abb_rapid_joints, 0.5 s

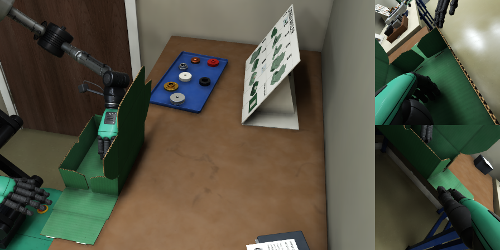R joints -7 80 -37 134 7 -40 66, 328 -231 793, 5 2 -100, 96 27 5, 30, tips 55 104 74, 27 143 97, 4 154 102, -18 145 98, -39 120 88. L joints 44 21 -47 74 70 -69 -55, 504 32 797, 0 0 -100, -10 99 0, 57, tips 16 -10 124, 21 -82 125, 4 -80 125, -13 -83 121, -27 -85 109. Torso joints 287. Base. Camera 952 -808 1656, -18 75 -64, 97 23 0
T_ROB_R: MoveAbsJ [-6.6,80.0,-36.7,133.5,6.7,-40.1,65.7], vmax, fine, tool0;
T_ROB_R: g_MoveTo 29.7;
T_ROB_R: Set_thumb [55.5,103.8,74.2];
T_ROB_R: Set_index [26.8,143.4,96.6];
T_ROB_R: Set_middle [4.2,153.6,102.0];
T_ROB_R: Set_ring [-17.7,145.0,97.5];
T_ROB_R: Set_little [-39.3,120.4,88.5];
T_ROB_L: MoveAbsJ [43.9,20.9,-46.6,74.3,70.5,-68.9,-55.5], vmax, fine, tool0;
T_ROB_L: g_MoveTo 56.6;
T_ROB_L: Set_thumb [16.3,-9.6,124.1];
T_ROB_L: Set_index [20.6,-82.3,124.9];
T_ROB_L: Set_middle [4.2,-80.1,124.6];
T_ROB_L: Set_ring [-12.6,-82.6,121.4];
T_ROB_L: Set_little [-27.2,-84.8,109.4];
Set_torso [287.0];
Set_base [0.0,0.0,0.0];

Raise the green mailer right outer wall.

T_ROB_R: MoveAbsJ [-9.0,67.4,-41.3,121.1,-9.8,-31.7,66.6], vmax, fine, tool0;
T_ROB_R: g_MoveTo 29.8;
T_ROB_R: Set_thumb [55.4,104.4,73.4];
T_ROB_R: Set_index [26.9,143.4,96.6];
T_ROB_R: Set_middle [4.2,153.7,101.9];
T_ROB_R: Set_ring [-17.8,145.0,97.5];
T_ROB_R: Set_little [-39.4,122.8,85.4];
T_ROB_L: MoveAbsJ [43.4,20.5,-46.9,72.5,70.6,-68.2,-57.0], vmax, fine, tool0;
T_ROB_L: g_MoveTo 54.3;
T_ROB_L: Set_thumb [15.4,-11.8,124.4];
T_ROB_L: Set_index [20.6,-81.9,125.8];
T_ROB_L: Set_middle [4.3,-81.3,125.5];
T_ROB_L: Set_ring [-12.6,-82.6,122.0];
T_ROB_L: Set_little [-27.0,-84.7,109.6];
